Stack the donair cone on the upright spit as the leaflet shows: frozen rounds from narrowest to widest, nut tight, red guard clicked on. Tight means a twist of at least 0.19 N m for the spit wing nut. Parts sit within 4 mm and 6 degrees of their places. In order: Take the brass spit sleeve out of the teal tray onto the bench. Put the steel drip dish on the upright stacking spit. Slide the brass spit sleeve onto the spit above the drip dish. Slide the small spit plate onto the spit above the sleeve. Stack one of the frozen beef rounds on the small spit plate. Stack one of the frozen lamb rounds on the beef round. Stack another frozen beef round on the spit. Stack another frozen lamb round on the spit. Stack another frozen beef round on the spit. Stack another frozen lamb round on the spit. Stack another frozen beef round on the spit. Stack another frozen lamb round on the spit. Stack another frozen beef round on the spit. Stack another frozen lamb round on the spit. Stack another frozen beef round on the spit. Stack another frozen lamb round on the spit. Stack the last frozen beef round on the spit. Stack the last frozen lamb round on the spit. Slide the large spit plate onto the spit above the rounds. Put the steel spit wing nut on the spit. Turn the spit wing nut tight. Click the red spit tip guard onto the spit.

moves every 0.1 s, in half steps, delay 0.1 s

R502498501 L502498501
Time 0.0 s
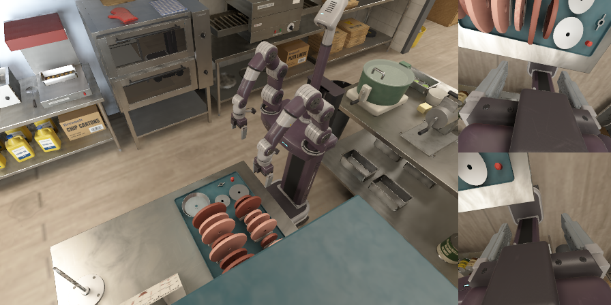C548 R514781538500600499448501585094e547669565 L542781455501600500447500585094e583673480

B499500503
B497501511
B493502523
B489502534
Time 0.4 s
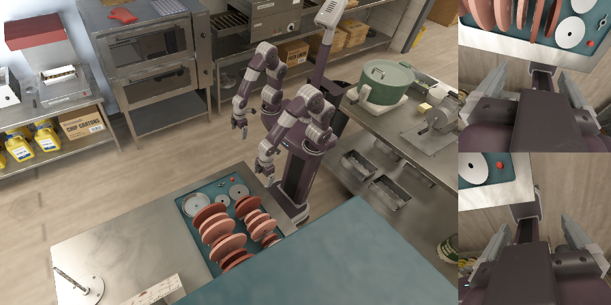C548 R515781537500600499446501584094e547669564 L545781454501600501445500584094e584673480

B486503545
B484503554
B481504561
B479504568
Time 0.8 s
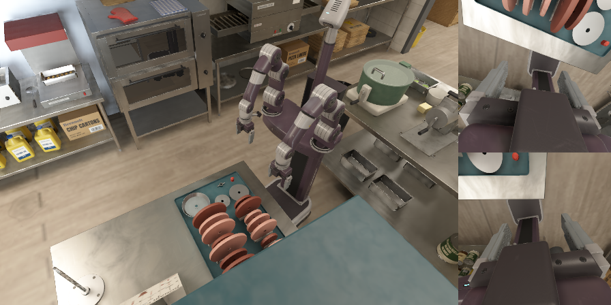C548 R526781525500600499432501573094e553669558 L569781449501600501432500573094e604673481

B478504573
B477504576
B476504578
B476504577
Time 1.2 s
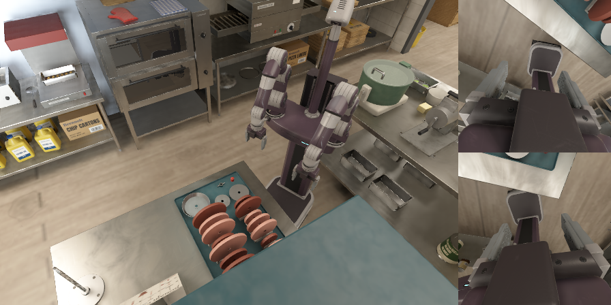C548 R542781512500600499417500556094e561669550 L602781448500600501417500556094e628673487

B477504575
B479504571
B481504565
R498500500 B482504558
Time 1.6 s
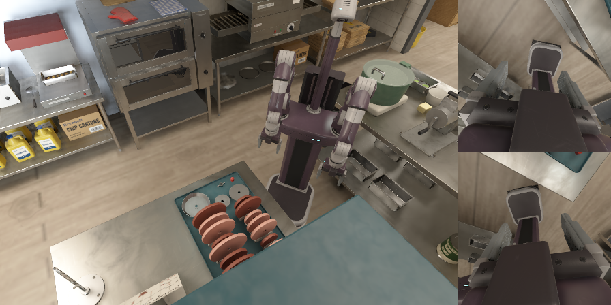C548 R560781504500600499407500537094e570669545 L632781454500600501407500536094e649673498

B485503549
B488502539
B491502529
B495501518
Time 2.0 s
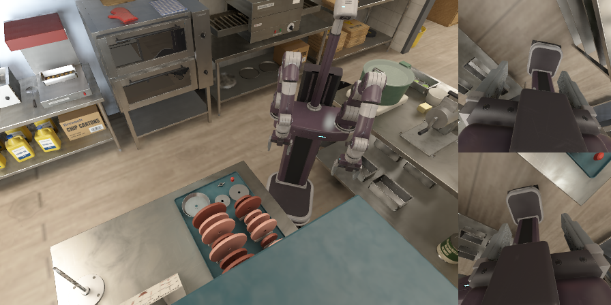C548 R571781502500600499403500525094e575669543 L649781461500600501403500524094e660673507

B498500508
L498500499 B501498508
B503494517
B504490529
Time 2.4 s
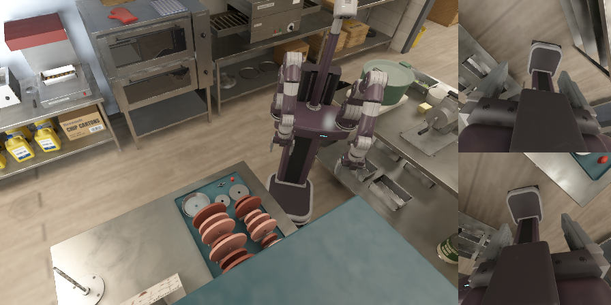C548 R572781499500600499402500521094e575669541 L652781462500600501402500521094e661673508

B506487540
B508484550
B509481559
B510478566
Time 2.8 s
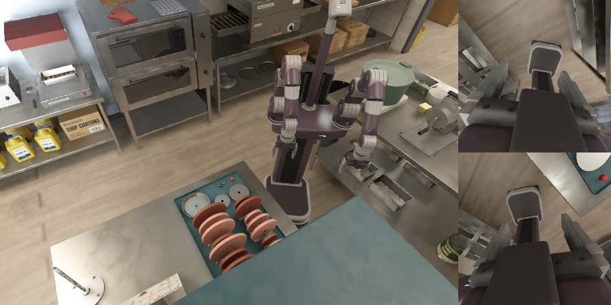C548 R576781491500600499400501506094e572669532 L660781465500600501400500506094e663673512

B511477571
B512476575
B512475577
B512475577
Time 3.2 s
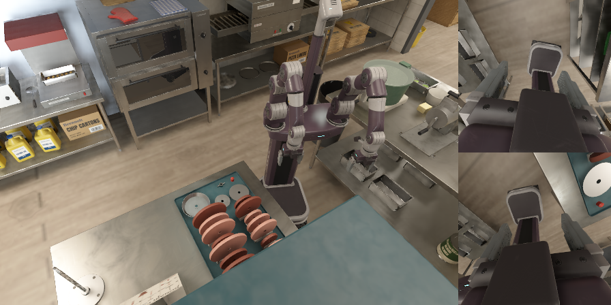C548 R583781478501600500401501484094e571669518 L670781472500600501401500483094e663673518

B512476575
B511477571
B510479565
B509481558
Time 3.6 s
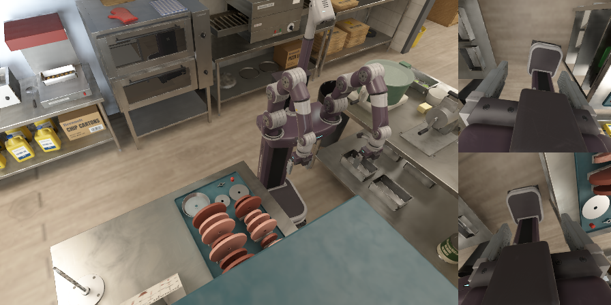C548 R592781468501600500406501465094e571669507 L679781479500600501406500465094e663673523

B507484549
B505488539
B504491527
B503495516
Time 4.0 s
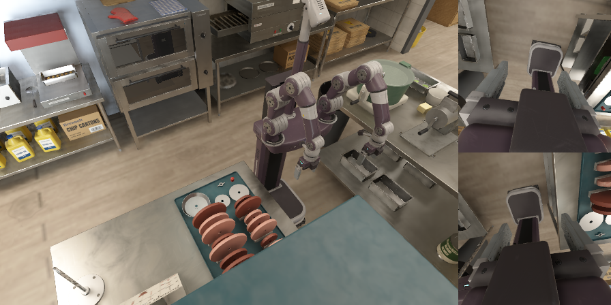C548 R599782463501600500412501452094e574669497 L683781486500600501412500452094e661673527

hold
hold
hold
hold
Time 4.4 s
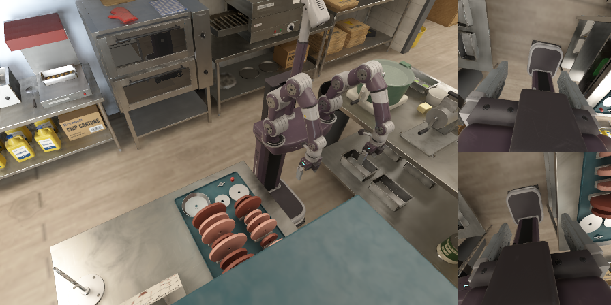C548 R600781462501600500413501451094e575669496 L684781487499600501413500450094e661673528

hold
hold
hold
hold
R493504487500512498460
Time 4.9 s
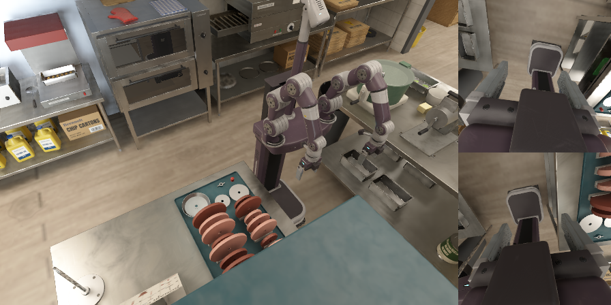C548 R600781462501600500413501451094e575669496 L684781486499600501413500451094e661673528

R486510471498524499460
R481512459498532499460
R478514456498536499476
R476516455496536499500
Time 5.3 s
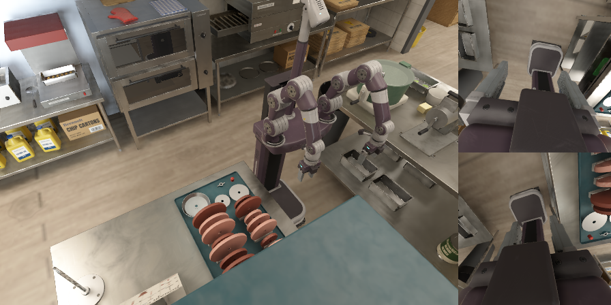C548 R597784455502600499405502468039e575671490 L684781487499600501413500451094e661673528

R478514454495536497500
R476514455495536497500
R473514453496536499500
R473514451496536499500
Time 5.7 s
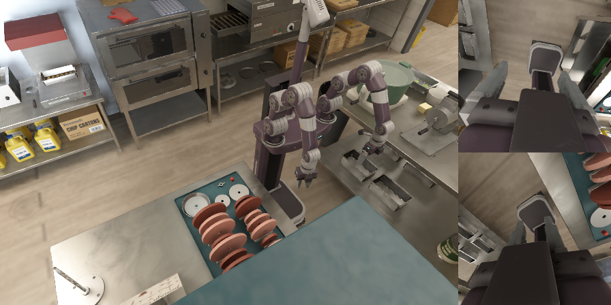C548 R593787446503600497400503492037e575673484 L684781487499600501413500451094e661673528

R471516452495536497500
R469516452495538497500
R467516451496538499500
R466516449496536499500
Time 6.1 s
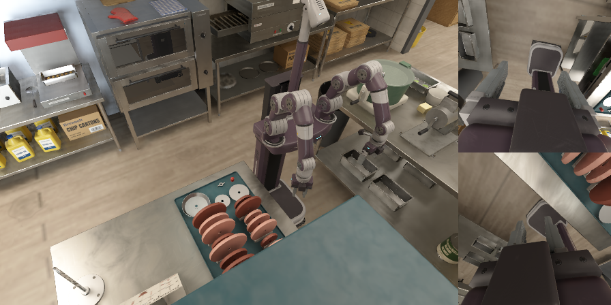C548 R586791433504600493403505523037e572678474 L684781486499600501413500451094e661673528

R466516449495536497500
R464514449495536497500
R462516448495536497500
R460516448495536497500
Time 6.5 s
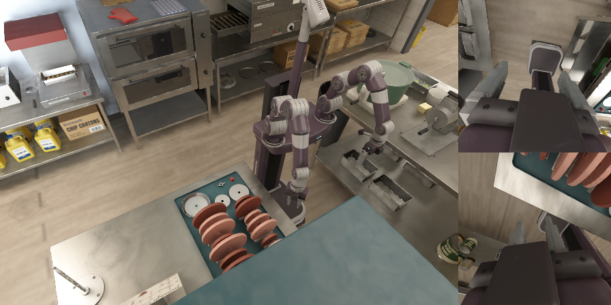C548 R579795422504599491413508548037e569683467 L684781486499600501413500451094e661673528

R458516449496536499500
R456516449496538499500
R454518450495538497500
R452518448493536498500
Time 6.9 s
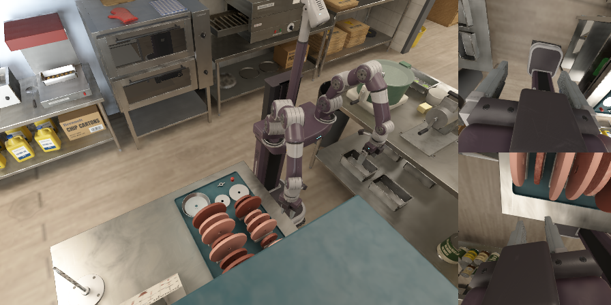C548 R571798412503599488427510568037e566687461 L684781486500600501413500451094e661673528

R450516449493536498500
R448516451495536497500
R448518451495536497500
R446518450493536498500
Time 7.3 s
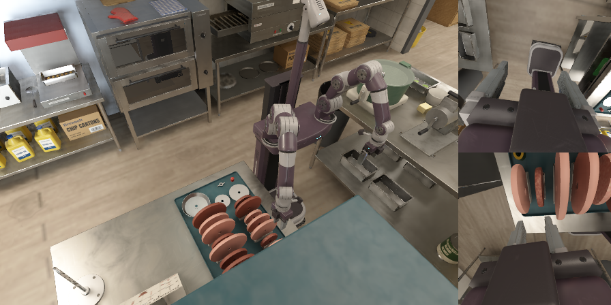C548 R560802400502599485448514584037e560693454 L684781486500600501413500451094e661673528

R444518450493536498500
R440516453495536497500
R441518455495536497500
R448532458493530498500
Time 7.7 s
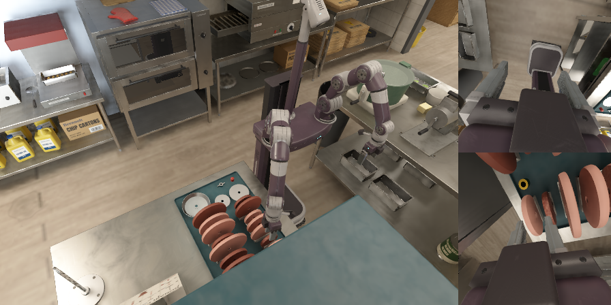C548 R546807388500598481477518596037e552704447 L684781486500600501413500451094e661673528

R459546463495524497500
R477554473496514499500
R492552486
R501530496
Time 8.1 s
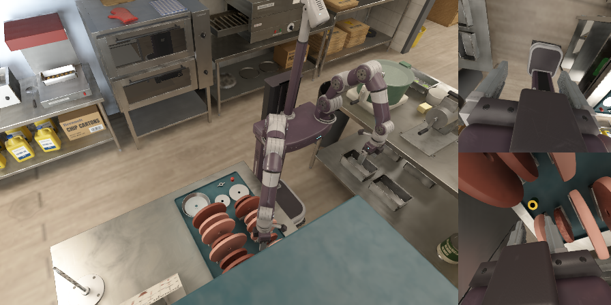C548 R539816381499598479491520598037e548713443 L684781486500600501413500451094e661673528

R502508500
hold
hold
hold
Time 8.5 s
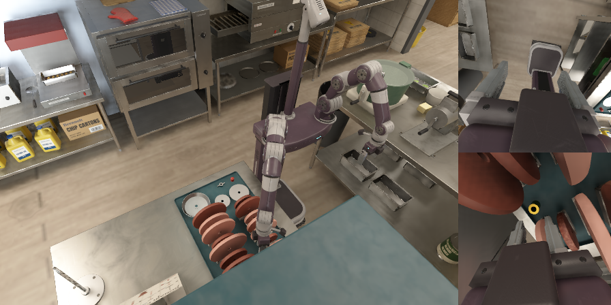C548 R539820380499598478491521597037e548717441 L684781487500600501413500451094e661673528

hold
R503496503
hold
R501496504
R501496504
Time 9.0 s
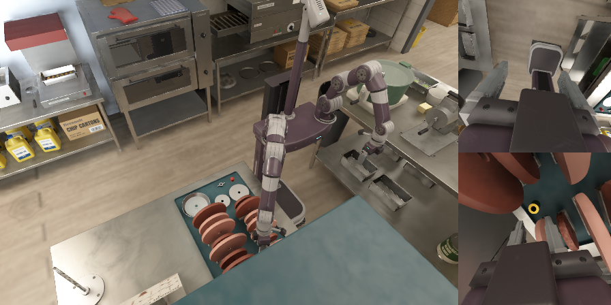C548 R539820380499598478491521597037e548716441 L684781486500600501413500451094e661673528

hold
hold
R502524493500502502500
R502550485501502504500
R500564485
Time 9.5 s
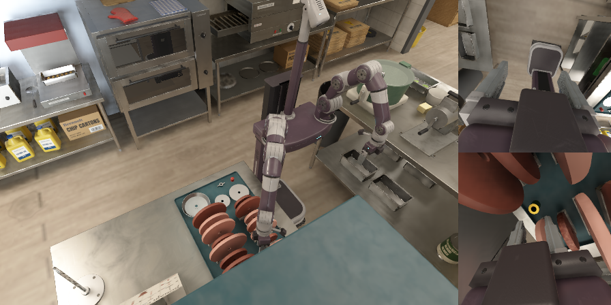C548 R539824379498598479492521597037e549722439 L684781487500600501413500451094e661673528

R498564486
R498552490
R499538496
R499532496
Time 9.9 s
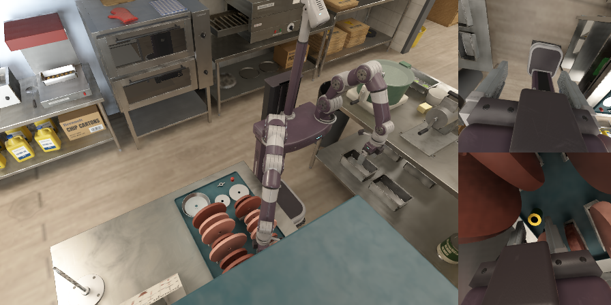C548 R539836375497598480492520598037e549732437 L684781486500600501413500451094e661673528

R499528496
R500516498
hold
hold
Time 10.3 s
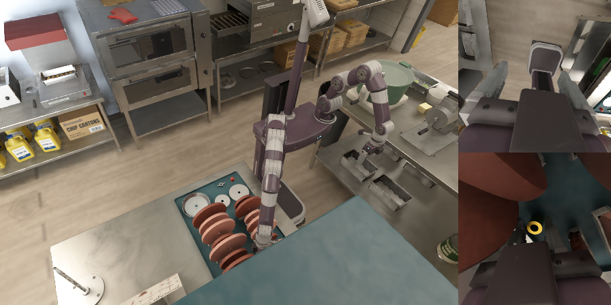C548 R539842374497598479492520598037e549739436 L684781486500600501413500451094e661673528

hold
hold
R500498502500500502463
hold
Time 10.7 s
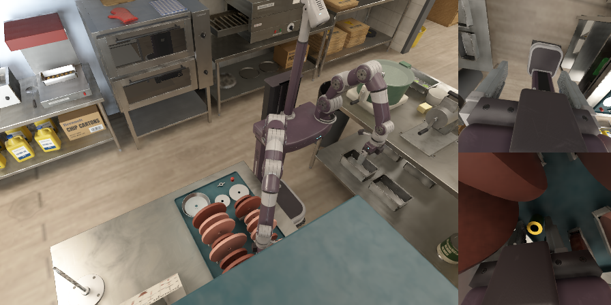C548 R539842374497598479492521598037e549739436 L684781486500600501413500451094e661673528

hold
hold
R501496504
R502472508
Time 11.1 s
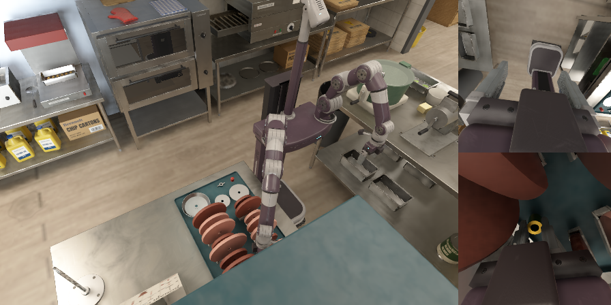C548 R539842374496598479492520598026e549739436 L684781486500600501413500451094e661673528

R503446512
R504432517
R503428518
R502426516
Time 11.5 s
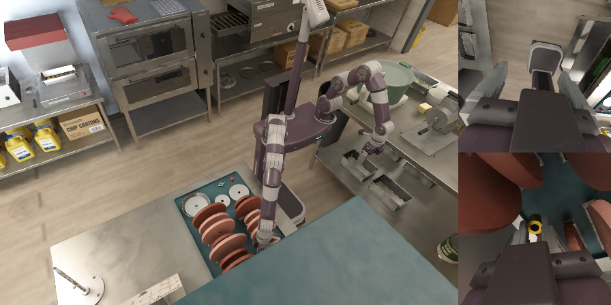C548 R539829377496598479492521597026e549725439 L684781486500600501413500451094e661673528

R502422514
R502412510
R501400506
R501394504
